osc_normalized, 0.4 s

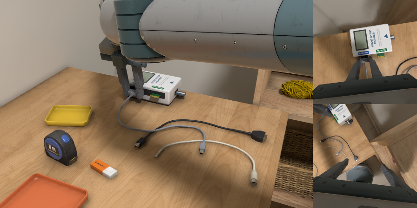R 602 -16 246, 0 0 -100, 0 -100 0, 128. L 842 261 35, 16 -20 -97, -76 -64 0, 31. Camera 48 577 490, 78 -38 -50, -44 -90 1

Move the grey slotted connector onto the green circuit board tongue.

[0.002, -0.003, -0.001, 0.000, 0.000, 0.000, -1.00, -0.037, 0.036, -0.004, 0.000, 0.000, 0.000, 1.00]
